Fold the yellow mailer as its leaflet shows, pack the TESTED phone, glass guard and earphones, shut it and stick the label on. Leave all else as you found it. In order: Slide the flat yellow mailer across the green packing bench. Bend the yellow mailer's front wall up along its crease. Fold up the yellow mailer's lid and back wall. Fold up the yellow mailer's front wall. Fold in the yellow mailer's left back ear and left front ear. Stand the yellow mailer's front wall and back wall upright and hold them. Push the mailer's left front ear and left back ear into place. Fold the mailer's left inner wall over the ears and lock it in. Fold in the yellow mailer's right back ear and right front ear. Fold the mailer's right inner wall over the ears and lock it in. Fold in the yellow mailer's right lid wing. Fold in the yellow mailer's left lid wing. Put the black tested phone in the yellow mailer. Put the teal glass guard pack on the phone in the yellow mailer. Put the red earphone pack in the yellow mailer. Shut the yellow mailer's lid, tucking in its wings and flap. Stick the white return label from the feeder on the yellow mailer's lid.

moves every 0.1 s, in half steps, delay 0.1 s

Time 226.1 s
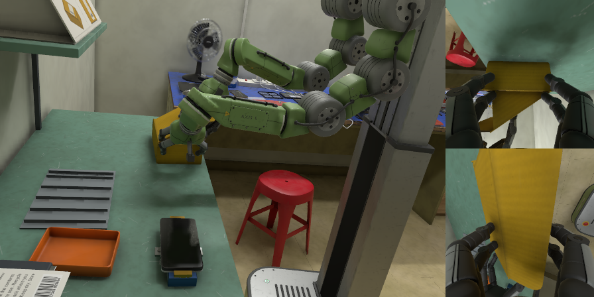C522 R492599535460591487589542520072t518455647i518542646m482544647r482455647e584560576 L484609508483570570403500477084t519550647i518450646m482449647r482547647e570564478

R497480498501500498500t500517499r500514500 L511496497504502500500r500496500
R500486500 L509494496515500502500r500498501
Rt500504499r500501500 L508494495525500506500r500500501
Rt500500499r500493500 L506502499531500507500m500502500r500505500
Rt501497500r500491500 L500506500528500508500r500505499
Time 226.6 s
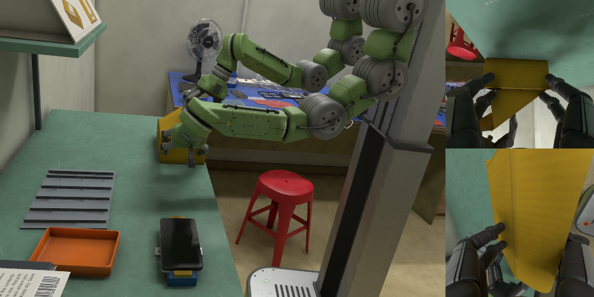C522 R492596535461591488589541520059t518467646i518542646m482544647r482466647e584559575 L486608507482557580402500478084t519550647i518450646m482449647r482545647e571565477

Rt501496500r500491500 L500510500516500505500m500502499r500505499
Rt501496500 L502510501
R502500501t500495500 L503512502m500500499
Rt500495500 L503514502500500500500m500499500
Rt500496501 L503516499
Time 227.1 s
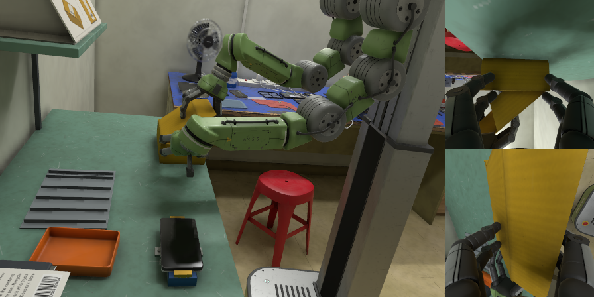C522 R492596535461591488589541520066t519461646i518542646m482544647r482457647e584559575 L485610507481550584402500478084t519550647i518450646m482451646r482550646e571566476

Rt500497501 L504520500
hold
Rt500499500 Lm500500501
hold
Rr500501500
R500500500t499500500 Lm500501501
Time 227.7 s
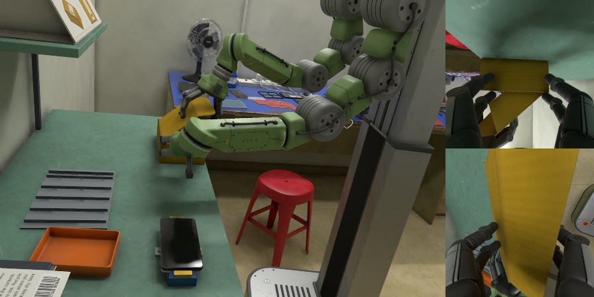C522 R492596535461591488589541520070t519456647i518542646m482544647r482456647e583559575 L485611507481549585403501478084t519550647i518450646m482449646r482549646e569566475

R502498501
R520488503500502500500t499501499
R545474504501506498500 Lm500502501r500502500
R563474508
R568486512500502496500t501502500r500502499
R567506513
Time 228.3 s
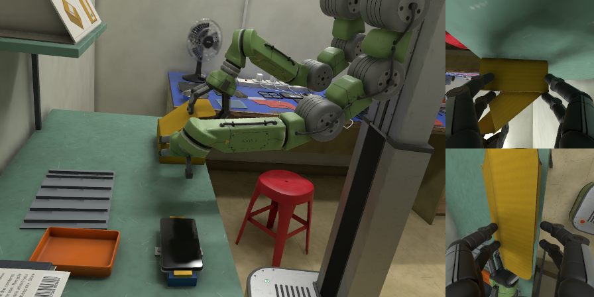C522 R500592536461591489590541517071t518456646i518542646m482544647r482456647e589558577 L485611507481549585403501478084t519550647i518450646m482449646r482549646e569566475

R563524513 Lm500503501
R550544510500500500500r500502500 Lm500502502r500502501
R535556508500500504500t500502500
R526556507499500506500
R521550504499500506500r500501501 Lm500502501
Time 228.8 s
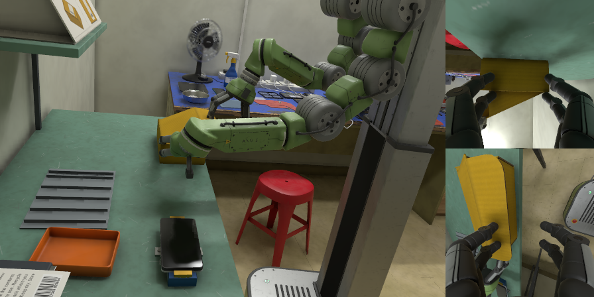C522 R515601539460591489589542517069t519457646i518542646m482544647r482457646e605561586 L485610507481549585402501478084t519550647i518450646m482450647r482550647e569566475

R512534503t500501501 L505520503
R503516502 Lr500502499
R500504500500500500500t500499500
hold
R499504502r500499500 Lm500502500
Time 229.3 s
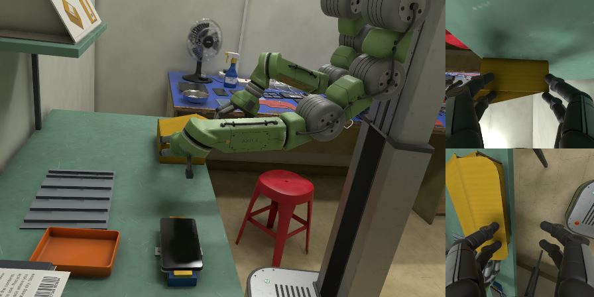C522 R518606539457590488588544517069t519458647i518542646m482544647r482458647e608562588 L485611507481549585403501478084t519550647i518450646m482450647r482550647e569566475

R503528502500500504500 Lr500502500
R511560505498500511500
R512570503496500510500
R508564503499500506500
R502552501
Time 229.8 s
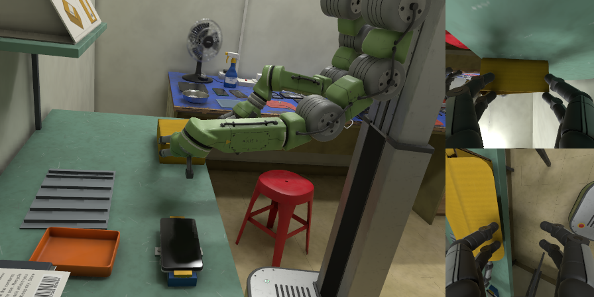C522 R520617540452587487585549516070t519457646i518542646m482543647r482456647e613565592 L485611507481549585403501478084t519550647i518450646m482450646r482550646e569566475

R500544500
R498526499
R498510499
hold
Lm500503501
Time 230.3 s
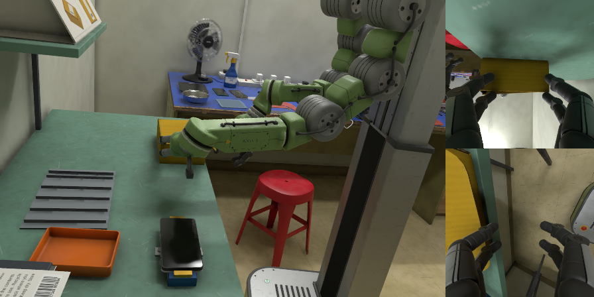C522 R520625540451586487585550516069t519457646i518542646m482543647r482458647e613566593 L485611507481549585403501478084t519550647i518450646m482450646r482550647e569566475

hold
Lr500501500
Rr500498499
R491492499
R483480497500500500500
R477472495r500496500
R477472495
R476472497r500494500
R476472497
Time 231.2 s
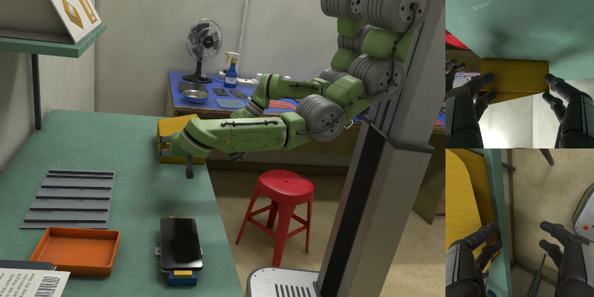C522 R517620540451586487585551516069t519457646i518542646m482543647r482460646e611565591 L485611507481549585403501478084t519550647i518450646m482450646r482551646e569566475

R477472495r500493500
R477472495r500493501
R474474496r500493501 Lr500500501
R474476496
R471482494500500500500r500495500 Lm500503501
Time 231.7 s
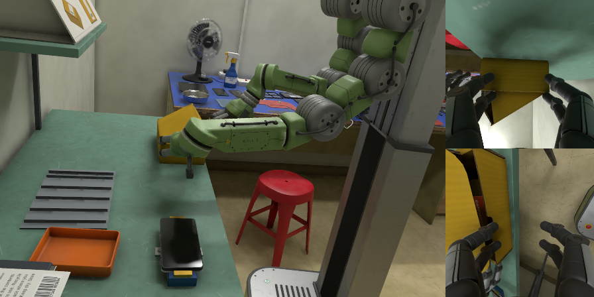C522 R512612539451586487585551516069t519457646i518542646m482543647r482457647e607565588 L485611507481549585403501478084t519550647i518450646m482450646r482551647e569566475

R466488493499500502500r500496500 Lm500503502
R465492495 Lr500500499
R465492495501502503500r500497500
R466490493500502504500r500498500
R466488493499500506500 Lm500503501
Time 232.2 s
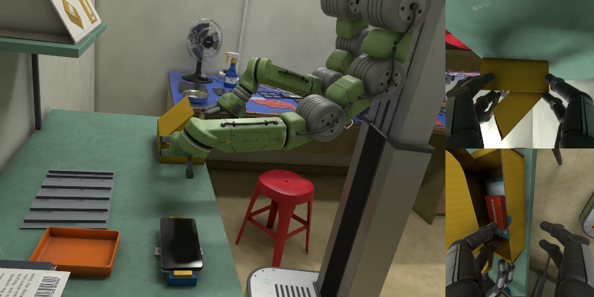C522 R503608537448585487583553516069t519457646i518542646m482543647r482455647e601565584 L485611507481549585403501478084t519550647i518450646m482450647r482550646e569566475

R468488494499500506500r500499500
R468488494499500506500
R479492496r500500499 Lm500503500
hold
R523498505501500494500r500501499
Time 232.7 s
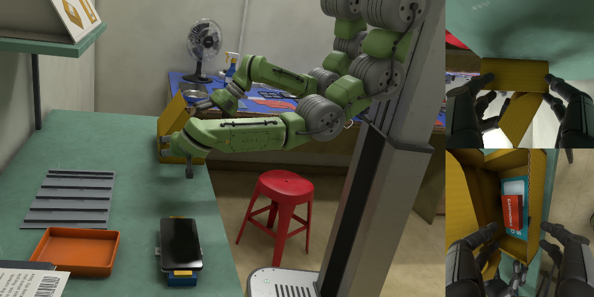C522 R497604536444582485580557515069t519457646i518542646m482543647r482455647e598565582 L485611507481549585403502478084t519550647i518450646m482450647r482550646e569566475

R556494511503500488500r500500501 Lr500500501
R572486516504500482500 Lr500500501
R570476515504500479500 Lm500504501
R556458511505500477500r500501500 Lm500504501
R538438507506500475500
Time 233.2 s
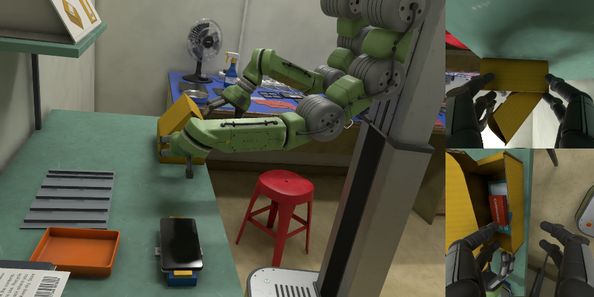C522 R512600539455588487587546516069t519457646i518542646m482543647r482456647e604561586 L485611507481549585403501477084t519550647i518450646m482450646r482550647e569566475

R511426502506500471500
R489422498506500468500
R468424494507500466500 Lm500504501
R453432492508498468500e395440449
R436452489507498469500e386450448
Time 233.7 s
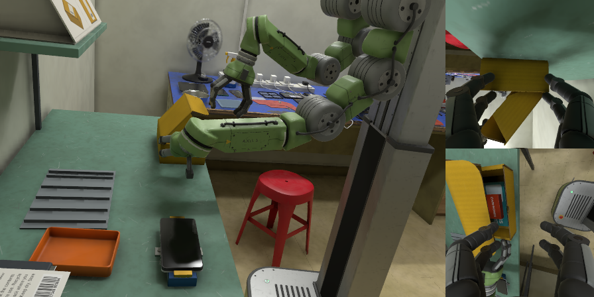C522 R513584539477597492595524518069t519457646i518543646m482543647r482457647e590551578 L485611507481549585403501477084t519550647i518450646m482450646r482550647e569566475

R424478486505500473500e387448454 Le505502503
R418498485505500473500e389442459 Le507508504
R418510485506500471500e388438461 Lr500499500e507510504
R424524486507500469500
R433538487506498468500 Lm500505501
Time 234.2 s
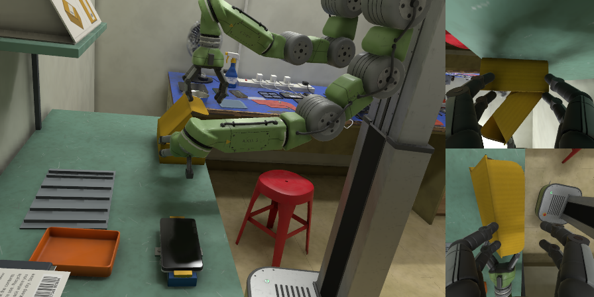C522 R493579535508600498598492519069t519457646i518542646m482543647r482457647e554532564 L485611507481549585403501477084t519550647i518450646m482449647r482550647e569566475

R454534490503498476500
R479516496502500489500
Lm500507501
Lr500501501
Lm500507501r500501501
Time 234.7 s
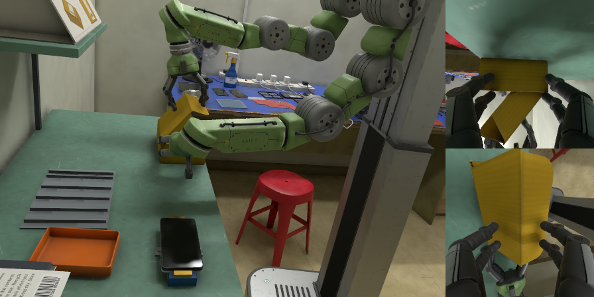C522 R485584534523597501595477519069t519457646i518542646m482543647r482457647e543527561 L485611507481549585403501478084t519550647i518450646m482449646r482549647e569566475

R500502500 Lm500507501
R500504500499500502500
R507512500500500504500
R513522501499500509500
R512528503498500515500 Lr500501500
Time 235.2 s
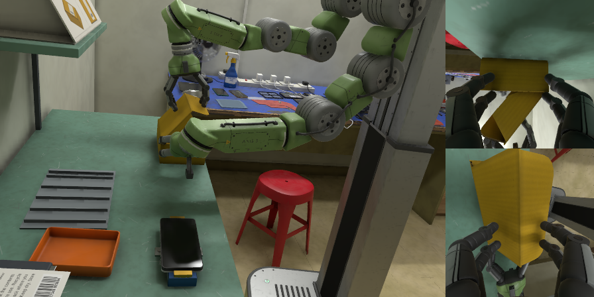C522 R486585533520598501596480520070t519457646i518543646m482543647r482457647e546531562 L485611507481549585403501477084t519550647i518450646m482449647r482550647e569566475

R508530503496500518500
R506530501495500520500
R503530502496500518500
R497530501496500514500i500499501 Lr500500499
R491530499497500508500
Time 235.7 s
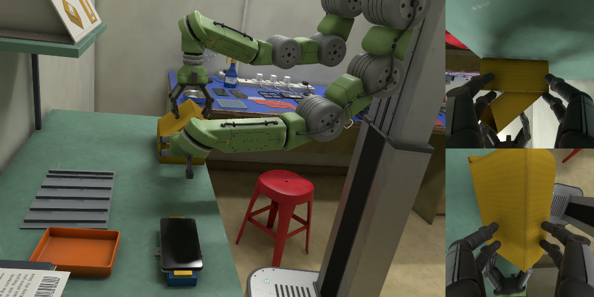C522 R488593534504600497598497520071t519457646i518544646m482544647r482457647e556543565 L485611507481549585403501477084t519550647i518450646m482450647r482550647e569566475

R485528498500500500500i500498501
R485526498500500500500i500497500m500498499 Lm500507501
R496526500498500511500i500496500m500497499
R511526502495500523500i500495500m500496499
R520524505496500526500i500494500m500496500 Lr500500501
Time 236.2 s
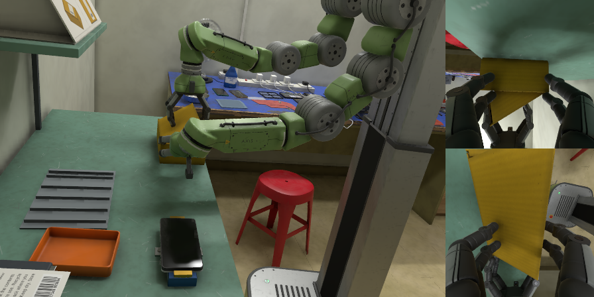C522 R486599533500600496598501520073t519457646i518546647m482545646r482457647e556547565 L485611507481549585402501478084t519550647i518450646m482449647r482550646e569565475

R520520505495500523500m500496500
R511512502i500495500
Rm500497500
Rr500501500
hold
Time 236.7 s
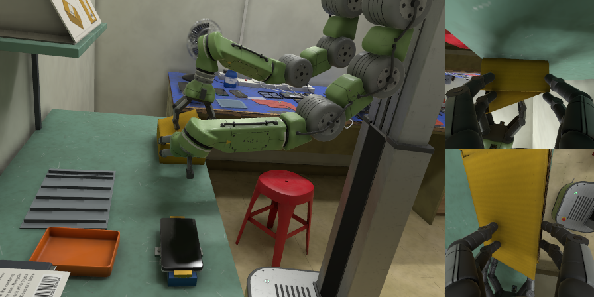C522 R489603534485599494597516520071t519456646i518543647m482542646r482456647e567555569 L485611507481549585403501478084t519550647i518450646m482450647r482551647e569566475

R502502501r500502500
R515498502500500496500t499502501m500498501
R527492502502500489500m500499501 Lr500499500
R530492505504500482500i500501500m500501501
R529492506506500475500t500504500m500502500
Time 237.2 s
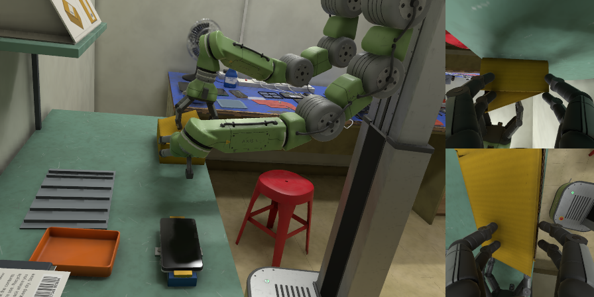C522 R493602534489599494597511520069t518455647i518540647m482541647r482456647e568553569 L485611507481549585403501478084t519550647i518450646m482449647r482550647e569566475

R530494509506500475500i500503500 Lm500508500
R532498508503500480500
R537500509502500485500
R534500507503500488500 L508514503r500499501
R520502505t501502499 L514500499494504501500m500509501
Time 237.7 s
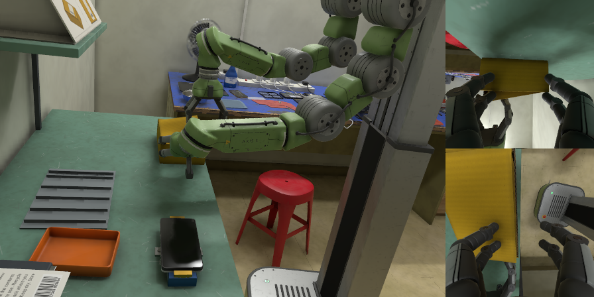C522 R502600536506600498598494520069t518458647i518542647m482543647r482457647e568549569 L485611507481549585403501477084t519550647i518450646m482449646r482550646e569566475

R506504501500500496500r500499500 L519484495493506500500
R502510501r500499500 L518472485486504501500
R504518500t500499500r500499500 L515464479479502499500m500496500r500500499
R506522501t500498500 L516466474476502497500m500493499
R505522503 L515468476477502495500
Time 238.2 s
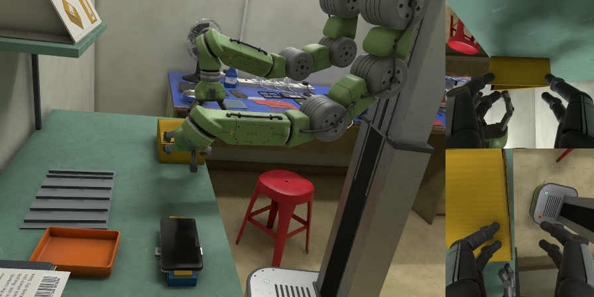C522 R503603536509600498598491520067t519459646i518543647m482543647r482458647e568550569 L488606504483557581402500479084t519550647i518450646m482457647r482549647e573565476

R502514501 L513470475477502495500m500496500r500501500
R500502500t499499501 L510470476477500495500m500498500
R497484501 L510470476477500495500
R496472500 L511472479479502496500
R496466500 L510482487486502496500
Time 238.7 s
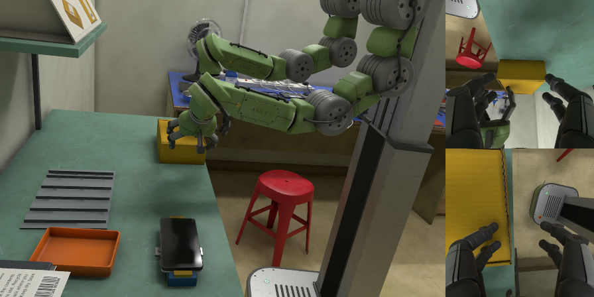C522 R503603536509600498598491520070t518457647i518543647m482543647r482457647e568549569 L492598496486574565402500480084t519550647i518450646m482450647r482550646e574561477

R497464501
R497464501 L502500501500500500500
R496468500
R497480501
hold
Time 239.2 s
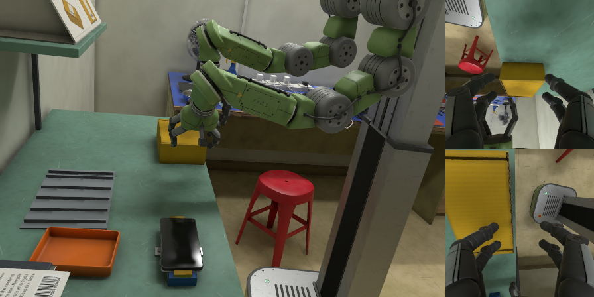C522 R502595536509600498598492520070t518457647i518543647m482543647r482457647e566545568 L492597494487577562402500480084t519550647i518450646m482450647r482550646e574560477

hold
L503498502
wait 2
R503500502 L503498502
hold
R503500502
hold
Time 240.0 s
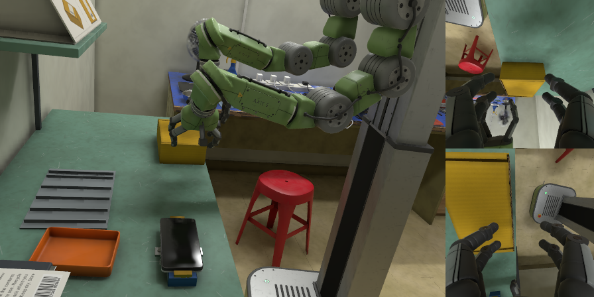C522 R502595536509600498598491520070t518457647i518543647m482543647r482457647e566545568 L493596495487577563402500480084t519550647i518450646m482450647r482550646e574560477

hold
B500501500
B501509500
B503523500
B505536500
B506545500
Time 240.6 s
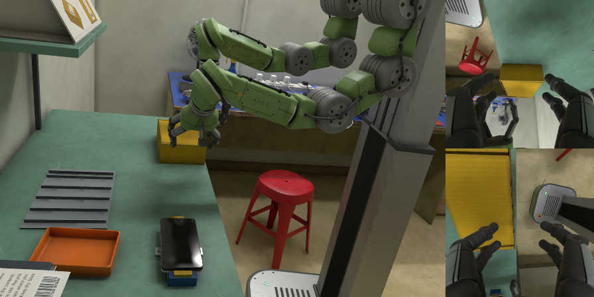C522 R501595532509600497598492520070t518457647i518543647m482543647r482457647e565545564 L492596491487578562402500480084t519550647i518450646m482450647r482550646e573560473

B506548500
B505544500
B504534500
B502520500
hold
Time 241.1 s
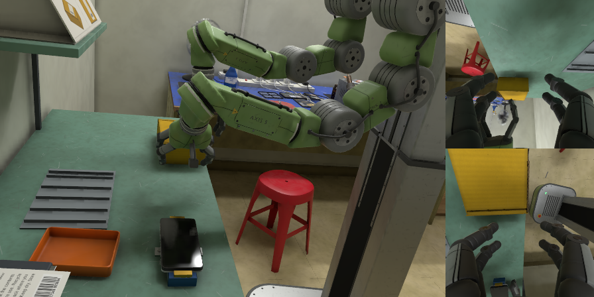C522 R498595506509600499598491520070t518457647i518543647m482543647r482457647e563545540 L489597464487576563402500480084t519550647i518450646m482450647r482550646e570560448

hold
hold
hold
hold
hold
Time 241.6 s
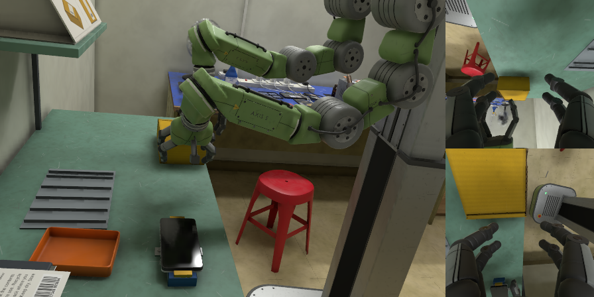C522 R499595509509600498598491520070t518457647i518543647m482543647r482457647e563545540 L489596468487577562402500480084t519550647i518450646m482450647r482550646e570560449

hold
hold
hold
hold
Rt501505500i500495500m500495500r500505500 L487492483509476494500t500495499i500506500m500505500r500495500
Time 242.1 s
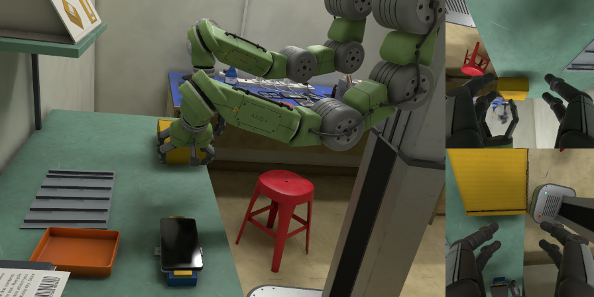C522 R499595508509600498598491520070t518457647i518543647m482543647r482457647e563545540 L489596467487577562402500480084t519550647i518450646m482450647r482550646e570560448

Rt501510500i500490500m500490500r500511500 L473486460518454485500t500489499i500511500m500511500r500489500
Rt500512500i500488500m500488500r500512500 L466482448523444481500t500489500i500513500m500512500r500488500
Rt500512500i500488500m500488500r500512500 L465482446523444481500t500492500i500512500m500512500r500488500
Rt500512500i500488500m500488500r500512500 L467484442523444481500t500493500i500512500m500512500r500488500
Rt500510497i500487497m500486497r500513497 L471484440525444482500t500489500i500512500m500512500r500488500
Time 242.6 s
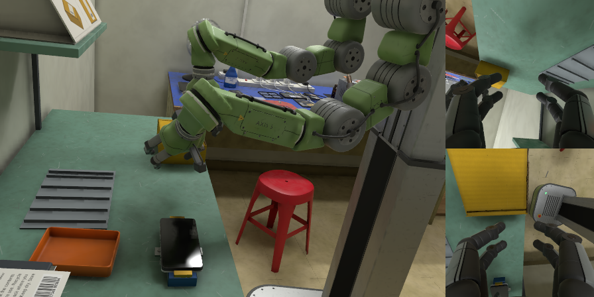C522 R498595508509600498598491520041t518472647i518529647m482529647r482471647e563545540 L480592453468568566423523440056t519537646i518465646m482465647r482536647e570559444

Rt500503500i500498500m500498500r500501500 L473484437527444484500t500489500i500512500m500512500r500488500
Rt500502500i500498500m500498500r500501500 L472486431526444485500t500488500i500505500m500506500r500490500
Rt500513497i500483495m500484495r500516495 L475490426526444485500t500495500i500505500m500505500r500495500
Rt500501500i500499500m500499500r500501500 L478492421527444486500t500496500i500503500m500504500r500496500
Ri500502501r500499501 L483492417529444487500t500493498i500513497m500513497r500488497
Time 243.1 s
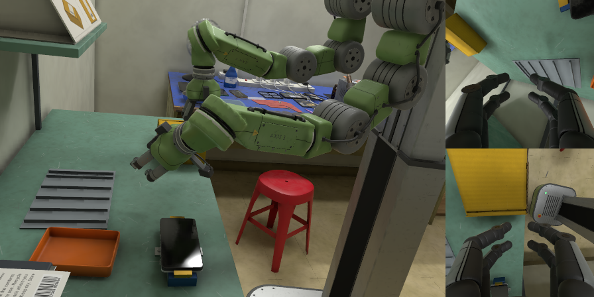C522 R498595508509600498598491520017t519483645i518516645m482517645r482483644e563545540 L472589436447559561462547421033t519524646i518475646m482475647r482524647e570559440

L487492414529446487500t500498500i500502500m500502500r500499500
L492494410530446490500t500493498i500509497m500509497r500491497
L496498408530444490500t500502501i500496501m500496501r500505501
L501502404531444491500t500502501m500496501
L505502400530446493500i500495502
